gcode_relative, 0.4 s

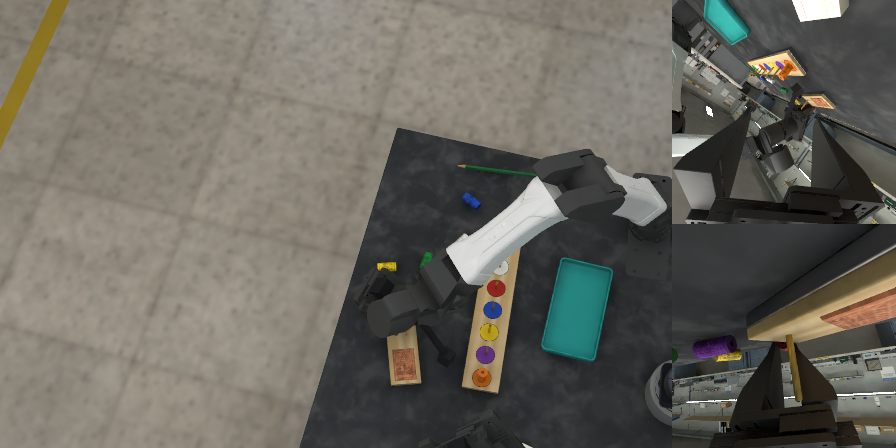R 500 -66 13, 67 -25 -70, 35 94 0, 15. L 301 141 119, 16 -85 -50, 79 42 -45, 75. Camera 342 571 1801, 13 -40 -91, -98 -17 -7

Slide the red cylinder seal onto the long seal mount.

T1 G91 G1 X-4.3 Y-1.9 Z13.5 A-3.8 B3.9 C4.5 S4.7
